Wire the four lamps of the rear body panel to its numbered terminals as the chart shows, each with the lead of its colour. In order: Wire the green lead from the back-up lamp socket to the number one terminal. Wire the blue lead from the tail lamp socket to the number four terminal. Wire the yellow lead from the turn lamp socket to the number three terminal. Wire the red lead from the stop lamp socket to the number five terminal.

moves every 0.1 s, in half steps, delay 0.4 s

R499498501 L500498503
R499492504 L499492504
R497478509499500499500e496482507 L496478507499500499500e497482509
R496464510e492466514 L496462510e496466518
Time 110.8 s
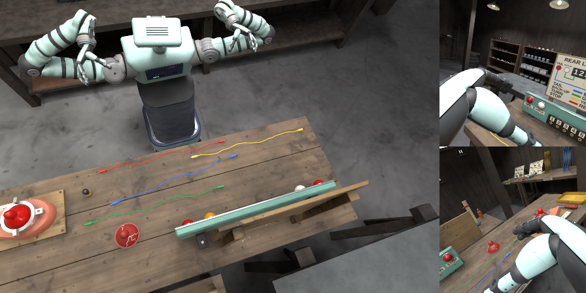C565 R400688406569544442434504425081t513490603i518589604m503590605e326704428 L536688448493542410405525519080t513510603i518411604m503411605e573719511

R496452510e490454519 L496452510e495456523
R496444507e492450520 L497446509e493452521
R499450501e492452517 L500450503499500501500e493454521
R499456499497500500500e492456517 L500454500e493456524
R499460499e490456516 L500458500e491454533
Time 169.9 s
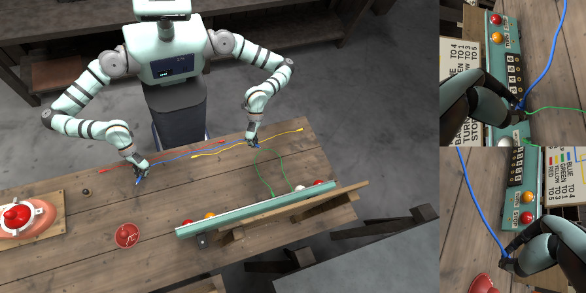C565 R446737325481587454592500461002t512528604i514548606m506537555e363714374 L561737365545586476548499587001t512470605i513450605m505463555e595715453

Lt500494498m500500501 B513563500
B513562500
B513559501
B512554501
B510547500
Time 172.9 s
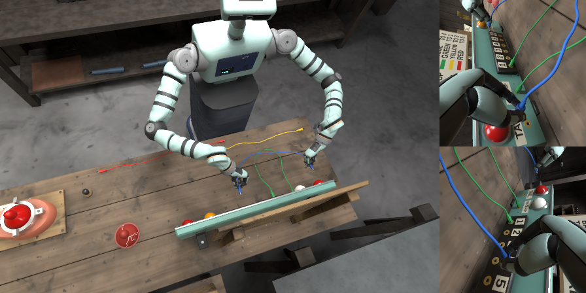C565 R543755320511587452598497518002t510528605i513548605m506537554e453728372 L620755346520587455589502545001t511470605i513451605m505462553e648727445

R503508497500494500500t503511496i502490496 L500508494t502489497i502510497
R500500500t502507498i501493498 L500500500500502500500t502492498i501507498
Rt502506498i501494498m500500501 Lt502494498i501506498m500501501
Rm500500502 Lm500501502
hold
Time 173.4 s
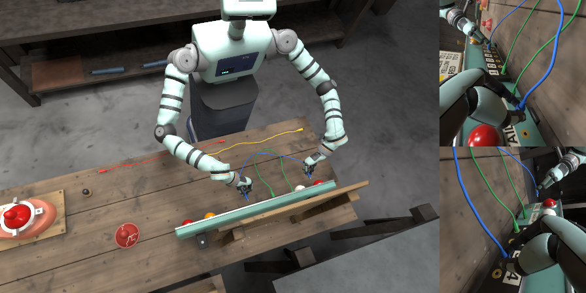C565 R547761316519586454595496532002t511528605i513548605m506537553e460731371 L620761342513586451595504532001t510470605i513451605m505462553e644730440

Rm500500502 Lt501493498
hold
L500496503
hold
hold
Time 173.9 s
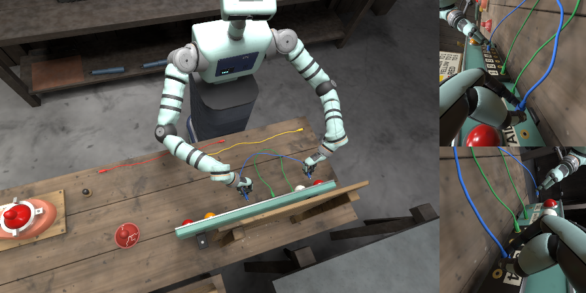C565 R547761316519586453595496532002t511528605i513548605m506537555e460730371 L620760342513586451595503532001t511471605i513451605m505463555e644730440

L499496501
hold
R499504499t501509498i501493498 L500504494503498500500t501491498i501507498
R499518496503502500500i501492498m500500499 L505520483504498501500i501508498
R500526494504502501500 L509528473506498503500
R501526493503502503500i501491497 L509526467506498503500i502509497m500500499
R501520496501502501500 L508520472t502489497i502511496
R500510497 L505510480501498499500t502488496i502512495
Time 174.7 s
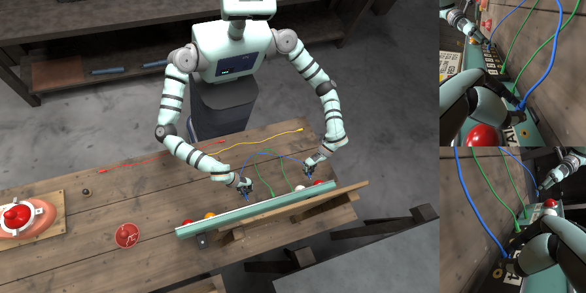C565 R547763316519587454595496532002t511528605i513548606m506537555e461731372 L621763340513587453594503533001t511470605i513450605m505463555e642731438

R500502500 L504502490t503486495i502513495m500499499
Lt502487496i501511496
L500496503500500500500t502491498i501507498
hold
hold
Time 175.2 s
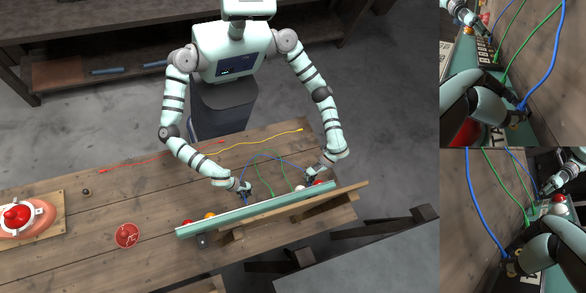C565 R547768314517588456595496530002t511528605i513548606m506537555e463733372 L623768333513589456594503534001t511471605i514451605m505463554e636730430

R500496500 L500498500499500499500i501508497
R500496497 L503498497
R501496496 L501498496499500499500
R503496494 L501496496
R503496494 L500496494
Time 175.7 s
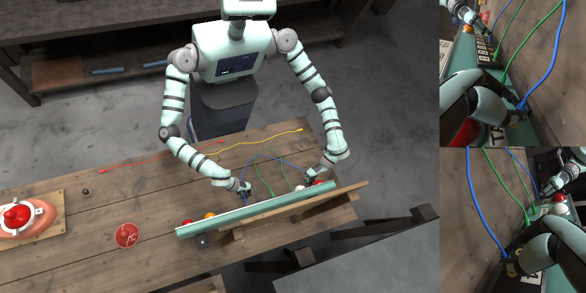C565 R547768314517588455595497530002t511528605i513548606m506537555e463733372 L624768333513589456594503534001t511470605i514450606m505462553e636730430

R504498496i501492497m500500499 L497496494
Rt502511497i502491497 L499498496t501491497i501509497
Rt501512496i502490496 Lt500489496i501510496
Rt501514495i502488495m500500499 Lt500487496i502512496
R499498499t501515495i502486495 Lt500486495i502513495
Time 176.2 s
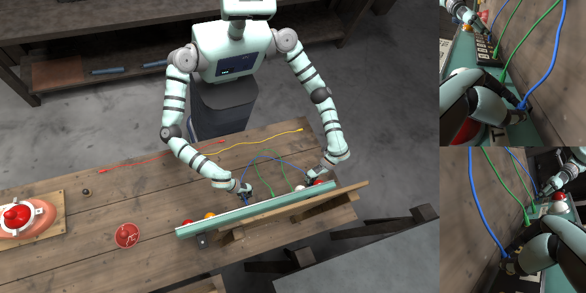C565 R548768312518588456595496531002t511528605i513548606m506537554e466732371 L624768331513589456594503534001t512471605i513451605m505462553e635729428

Rt501519493i503482492 Lt501481493i503516493
R500498497t502525489i504476488 Lt502474488i505523488
Rt502526489i504476487 L500498497t502474488i505524488
R500498494i505476487 L501498496t502473488
R501500493 L503498494t502474488
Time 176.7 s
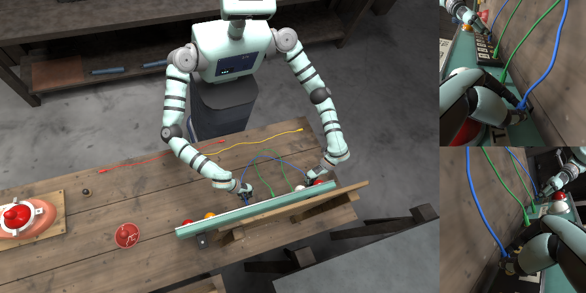C565 R548768312518588455595496531002t512529605i514548606m506537553e466732371 L624769331513589456594503534001t512470605i513451605m505462553e634729428

R503500491 L503500491
R503500489 L504500490
R503500489 L504500490
R503500489 L505500489
R501502487
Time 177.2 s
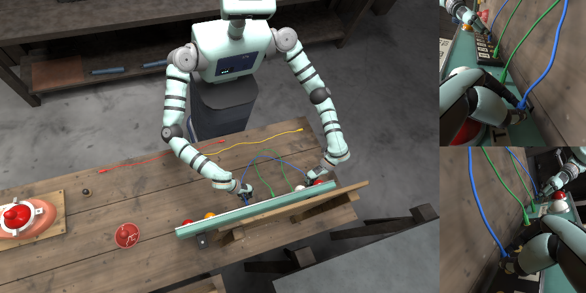C565 R548768312518588456595496530001t512528605i514546605m506537553e467732371 L624769330513589456594503534000t513470605i513452605m505462553e633729426

R501502487 L507500490
R501500487 L505500489
R503500489 Lt500474488m500500499
R503500491 L501498493
R501500493 L500500494
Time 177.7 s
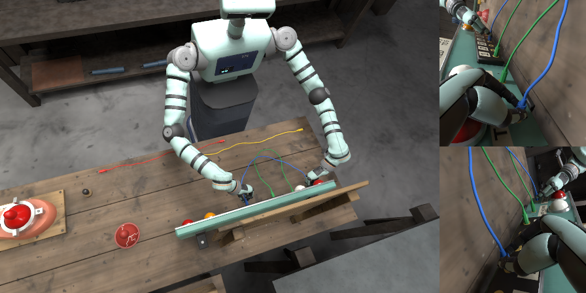C565 R549768311518588456595496531001t513528605i514546605m506537553e468732371 L624768329513589456594503534000t514470605i514452605m505462553e632728425

L501500493
R500502492 L504502493
R498500490t500527488i504477488 L504500493
hold
Lt499474488i505524488
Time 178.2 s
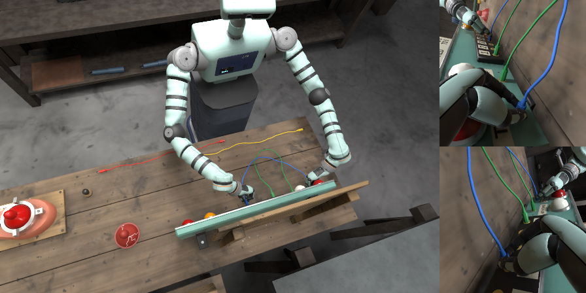C565 R549768310517588456595496531001t514528605i514546605m506537553e469732371 L625769328513589456594503534000t513470605i513452605m505462552e632728424

hold
R500498494 L501498496
R499498499 L499498499
R499498501 L499496501
R497496503 L497496503
R497496503
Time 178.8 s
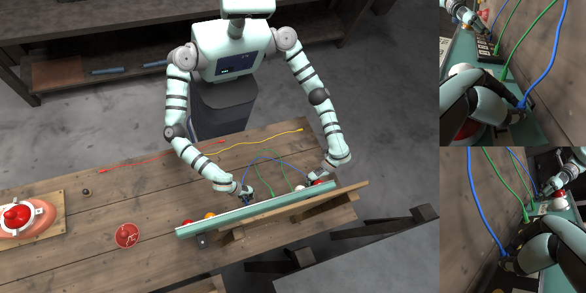C565 R549768310518588456595496531001t514529605i515547605m506537553e469732371 L625769329513589456594503534000t513470605i513452605m505462552e632728424

hold
L499496501
hold
Rt500521492i503482492 Lt500480492i504519492
Rt500507498i501493498 Lt500493498i501507498
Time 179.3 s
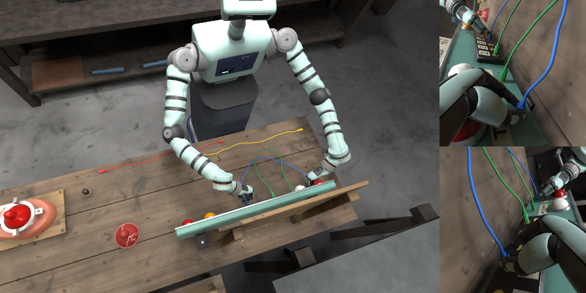C565 R549768310517588456595496530001t512529605i514547605m506537553e467732371 L625769329513589456594503534000t512470605i513452605m505462552e633728426

Rt500499500i501500500 Lt500501500i500499500
Ri501501500 Lt500501500i500499500
Rt500498500i500501500 Lt500501500i500498500
Rt500498500i500502500 Lt500502500i500498500
Rt500495499i499505499m500500501 Lt500507499i500494499m500500501
Ri499508499m500499505 Lt501507499i500494500m500503503
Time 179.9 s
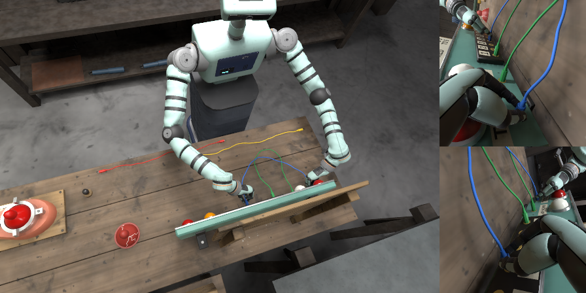C565 R549768310517588455595496530003t512527605i514549606m506537553e467732371 L625769329513589456594503534003t512472605i513450605m505462552e633728426

Ri499506500m500498506 Lt501505499i500496500m500501506
Rt500499500i499503500m500499506 Lt501501500
R499494504m499500505 L499494504m500500505
R493482510m499500502 L497482511m500500505
R486470517500502500500m500500502 L496468521i499500500m500501503
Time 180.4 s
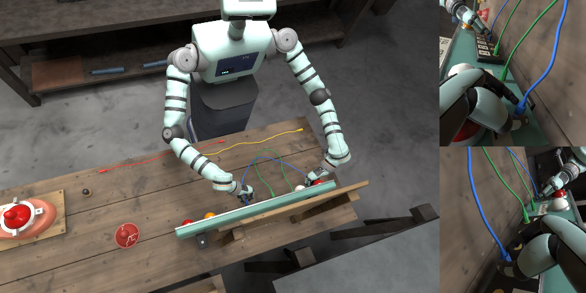C565 R549768310517588455595497530011t512522604i513556605m506536557e467732371 L625769329513589456594503534012t512478604i513444605m506464555e633728426

R476460524500508500500m500501501 L496456533500492500500m500500502
R466454529500514500500 L496452544500484500500
R457454530500524500500m500501501 L498454554500476500500
R447456529501530501500 L499458558500470500500
R438462529501532501500 L504462562500468500500
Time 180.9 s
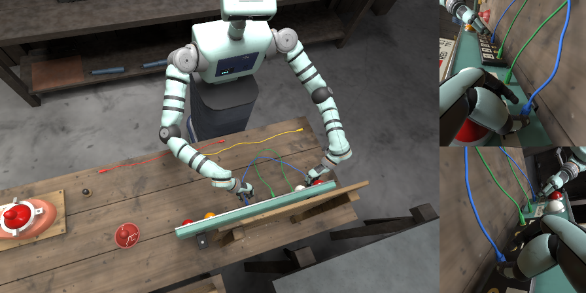C565 R545762314515588454596497526012t512522604i513556605m505536562e462730371 L624762334516589456592503538011t513478605i513443605m506464561e638728431

R431466528501534501500 L505466566500466500500
R427472527501534501500 L505470566500466500500
R425476525501534501500e442486525 L508474566503468500500
R425480525501532501500 L508478566503466500500
R425482522501532501500 L509482565500466500500
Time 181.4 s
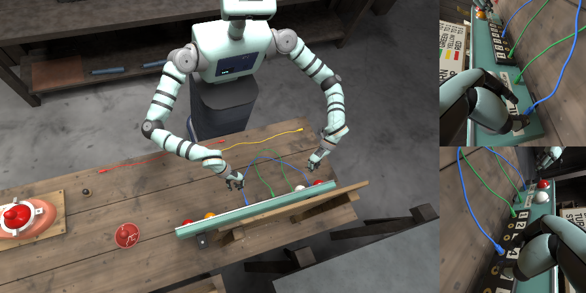C565 R529751322501588452600497497012t512522604i513556605m505537562e443725375 L625752350528588462577502563011t513478605i512443605m506464562e651725448

R430486521501534501500 L509486562500468500500
R437490519501532501500 L508490555501468499500
R449494518501526501500 L506494545501474499500
R462496513501518501500 L505496535503482500500
R479498507500510503500 L503498523503490500500
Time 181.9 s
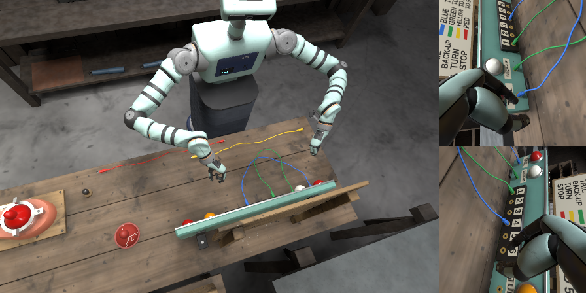C565 R510748328487588454595498470012t512522604i513556605m505537562e427720383 L628747366538588472557502582011t513478605i512443605m506464562e657719462

R492498503
hold
hold
B499500500
R500496503 B491497500
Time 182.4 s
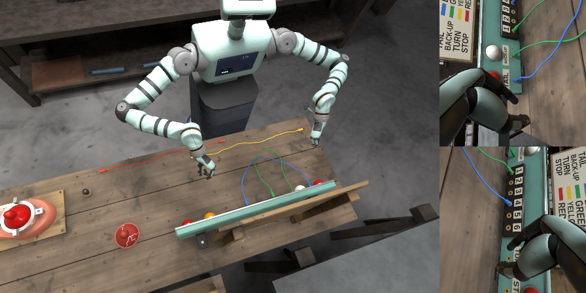C565 R502747330480588457590499456012t512522604i513556605m505537562e422717386 L629747374542588479544501590011t513478605i512443605m506464562e659717467

B477493500
B464488500
B456485500
B455485500
B461488500
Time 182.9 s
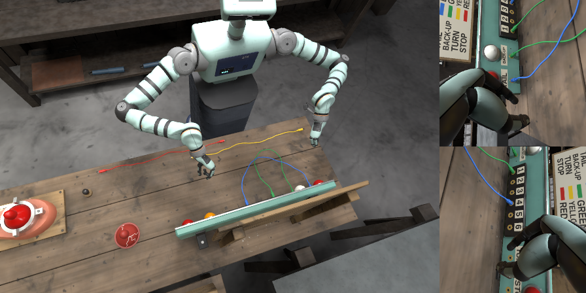C565 R500748333479588458590500456012t512522604i513556605m505537562e419716390 L627748377541589480544500590011t513478605i512443605m506464562e656716471

B474492500
B489497500
hold
hold
hold
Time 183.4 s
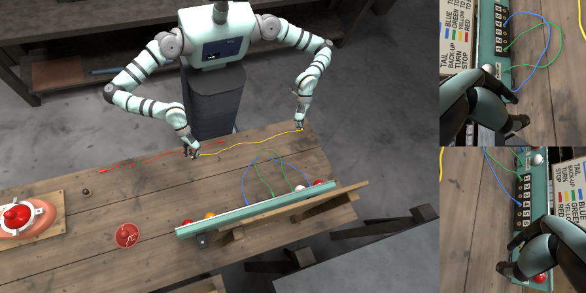C565 R484746354480588457590499456012t512522604i513556605m505537562e406717407 L611746397542588478544501590011t513478605i512443605m506464562e643717488

hold
hold
hold
hold
hold
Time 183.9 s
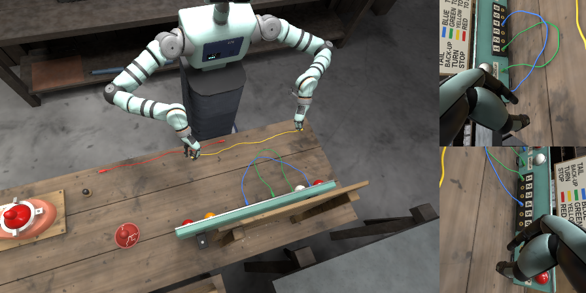C565 R485747352480588457590499456012t512522604i513556605m505537562e406716408 L613747396542588479544501590011t513478605i512443605m506464562e643717488

hold
R502504513499508499500t501496500i500504500 L507504513499492499500t500504500i500496500
R506514523499518499500t501492500i500508500 L517514520499482499500t500508500i500492500
R510524527499528501500t500493500 L524522524499474499500
R513532529499534501500t500495500 L527530526499468499500
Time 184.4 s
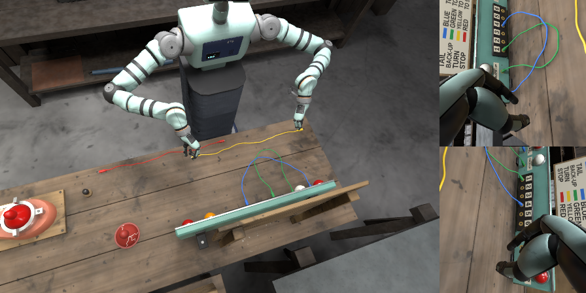C565 R486747352480588457590499456012t512522604i513556605m505537562e406717408 L613747396542588479544500590011t513478605i512443605m506464562e642717488

R513534529499536501500 L527534526499466499500
R512534528499538501500 L526534525499464499500
R512534525497538500500 L522536521497464497500
R509534522497538500500 L519536518497464497500
R507536518497538500500 L516538515500464497500
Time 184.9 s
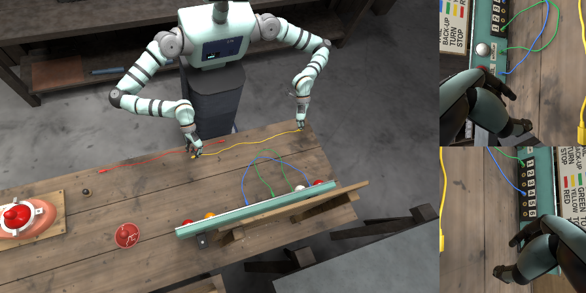C565 R488756360468587464573499431023t513515604i513564605m505537562e412725406 L620755403547588490517502598023t513485605i512436605m506464562e642720493

R506538514497538500500 L513538513500464497500
R506538511499534501500 L509536508499466499500
R504536510499530501500 L506534508499470499500
R500532506499522501500 L503532506500480497500
R499530504499512501500 L501528504500490497500
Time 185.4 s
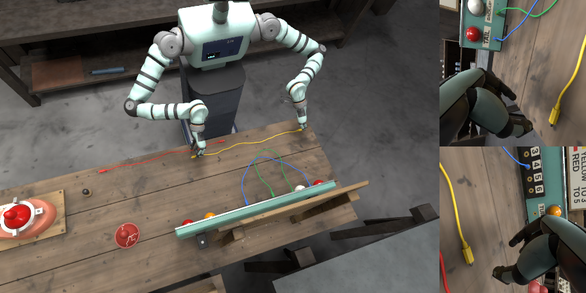C565 R490767365457587476544497410024t513514604i513564605m505537562e425739406 L625767407549587506483503598023t513485605i512436605m506464562e639730492

R499518504 L499516501499496499500
L499504501
hold
hold
R501508501t500503500i500498500 L497508503t500497500i500502500
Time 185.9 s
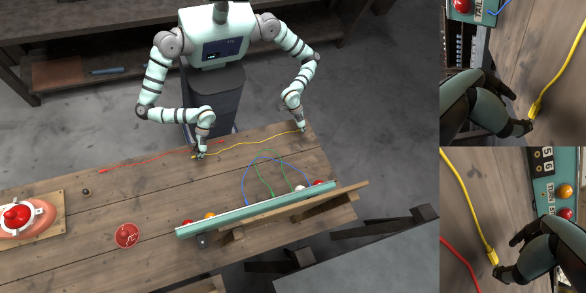C565 R491774366453586482531496405024t513514604i513564605m505537562e431748409 L626774408549586512470504595023t513485605i512436605m506464562e635737490

R501518501t500505500i500496500 L493518504t500494500i500505500
R500520503t500505500i500496500 L494520503
R499516504t500504500i500496500 L497518503t500495500i500504500
R499510501t500504500i500496500 L499512501t500496500i500504500
R499504501i500496500 L499504501i501503500
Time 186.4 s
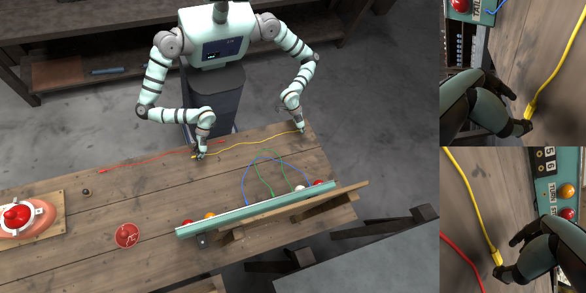C565 R491777366453586481531496405020t513517604i513562605m505537562e431748409 L626777409549586512470504595018t513482605i512438605m506464562e634738491

Rt500503500 Lt501489498i501511498m500500499
Rt501511497i501490497m500500498 L500500500501500501500t503480494i503519494m500500497
R500500500t502520494i502482494m500500497 L500500500t503479493i503519493
Rt502519494i502483494 Lt501507501i499493502m500500502
R499498501499502499500t501509497i501492498m500500497 Lt501509502i498491502m500500502
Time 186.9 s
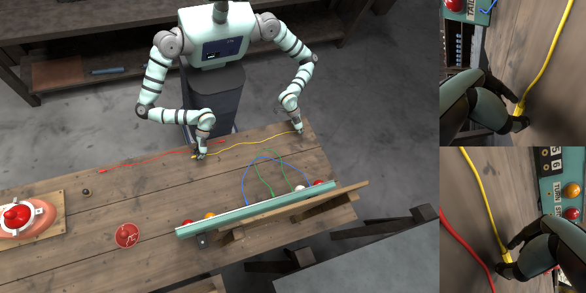C565 R491779366453586481531496405013t512521604i513557605m505537562e431748409 L625780409549586512470504595011t512477604i513444605m506464562e633739491

Rt501500501i500500501m500500497 Lt501510502i497490502
R499498501500500500500t501496501i500503501 Lt501509502i498493502m500499501
Rt501497501i500501501m500500497 Lt502501501i500501500
Rt501501500i500498499 Lt501496501i501506500
Rt501503499i500496499m500500498 Lt501494500i501509499
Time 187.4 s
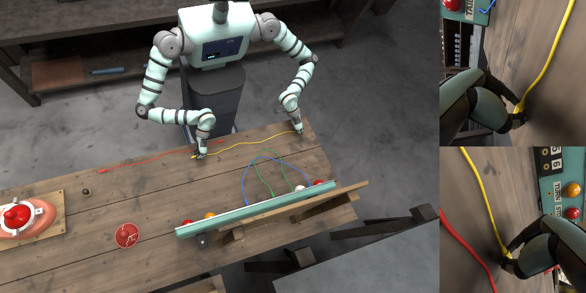C565 R491780366454587482530496405001t512530603i513550604m506537558e431748410 L625780409549587512470503595009t512475604i513443605m506464562e633739491

Rt501505499i501495498m500500498 Lt502493500
Rt501506498i501495498 Lt502493500i501506500
Rm500501498 Lt502493499i501505500
Rt502507498i501494499 Lt502493499i501505500
Lt502495499i500503499
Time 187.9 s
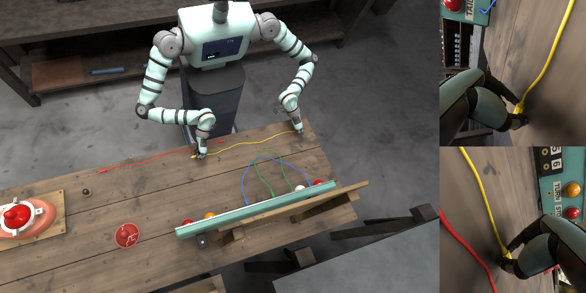C565 R491780366453587482530496405002t512529603i513550604m506537555e431748410 L625780409548587513470503595006t511474605i513448605m506463562e633739491

Lt502491497i501507497m500500498
Rt501507498i500493498 Lt502487495i502511495m500500497
Rt501508498 Li502512495
Ri501493498 Li502512496m500500497
R499494501 L499496501m500500497
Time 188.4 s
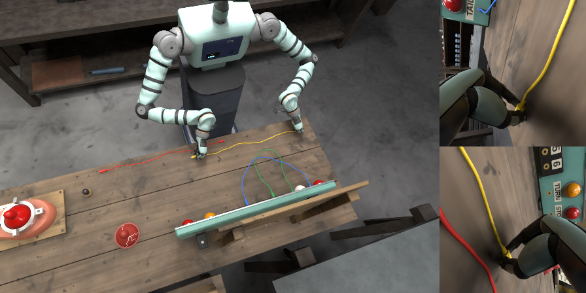C565 R491780366453587482530496405002t513529603i514550604m506538553e431748410 L625780409549587512470503595001t511471605i513450605m506463561e633739491

R501480501 L496480501
R503460500500498500500e506492491 L493458499500502500500t502490497i502510496m500500497
R501440499500490500500i501491497e498480482 L487440496500508500500t502493499i501507498
R501426496500482500500e488468478 L482426493500518500500t502495499i501506498m500500498
R498424490501472501500 L476422488501526499500t502493498
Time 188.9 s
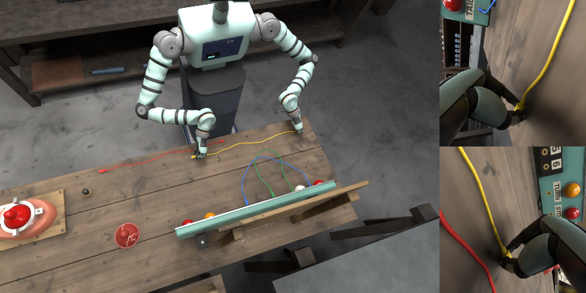C565 R491778366453587482531496405002t512530603i514550605m506538553e431748410 L625778409548587512470503595001t511470604i513451605m506463557e633739491

R497424486501466501500 L473422485501532499500t501492498i501508498
R494428483501462501500 L470428482501536499500t501490497i501509497m500500499
R493432482501462501500 L470432479501536499500i502510497m500500498
R491438480500462500500 L470438479501536501500t501488496i502511496
R493442482501462499500 L470442479501536501500t501487496i502512496
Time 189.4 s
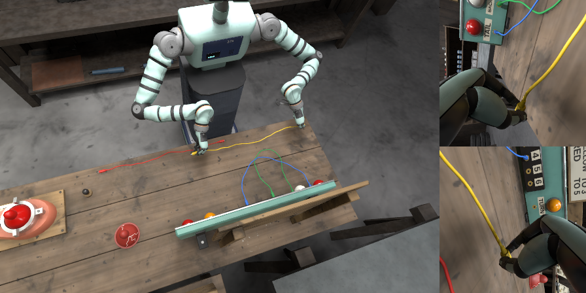C565 R492758363458586472552497415002t512530603i513550604m506538553e427738404 L619758405551586502492503600001t512471605i513451606m506463555e637731488

R494448483503462500500 L470448482501536501500
R496454485501462501500 L471454483501536501500i502512495m500499499
R500462489501464501500 L477462486500534500500t502488496
R501470493500468500500 L481468490500530500500
R501478499500474500500 L486478495500524500500t502491497i501508497
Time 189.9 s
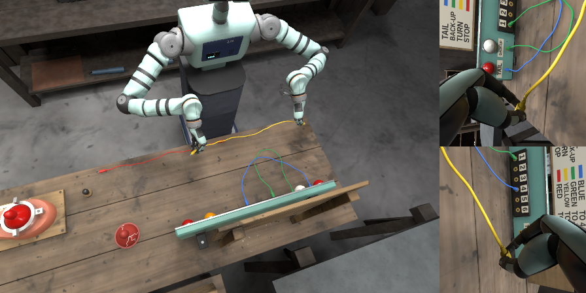C565 R490743357470587460580499439002t512530603i513550604m506538553e416724403 L611743398549586486527501596001t511470605i513451606m506463553e640722484

R503484503500482500500 L491484497500518500500t502494498i500505498m500501501
R503490503500490500500 Lm500501502
Li500506498
R499498501 Lt501494499m500500502
hold
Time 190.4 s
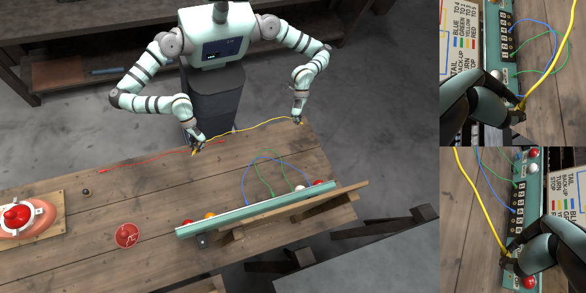C565 R491737356480586454592500460002t512530603i513550604m506538553e411719404 L607737396545586476547500588001t511470605i514451605m506462553e641718483

L497496503
hold
hold
hold
B501498500
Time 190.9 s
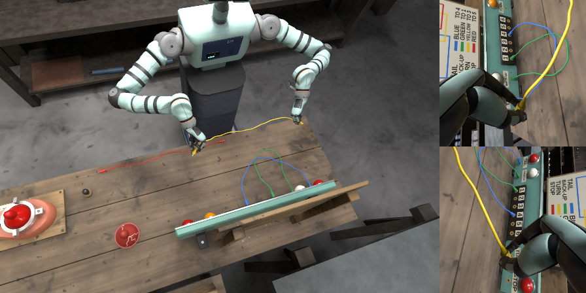C565 R491737355480586454592500461002t512530603i513550604m506538553e411719404 L607737396544586475548500588002t512471605i513450605m506463555e641718483

B505490500
B511479500
B516468500
B521458500
B525451500
B527447500
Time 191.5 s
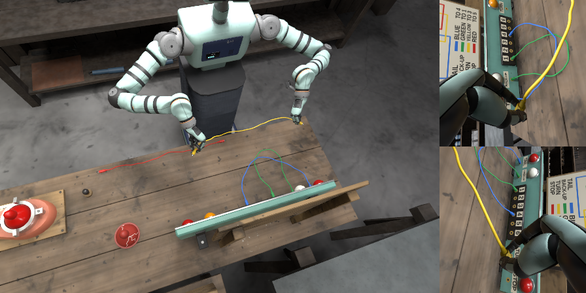C565 R490736354480586453592500461002t512530603i513550604m506538553e408719400 L606737394544586475548501588001t512471605i513450605m506463555e637718479

B528445500
B527446500
Lt499494498i501507498 B525450500
B523456500
B519464500
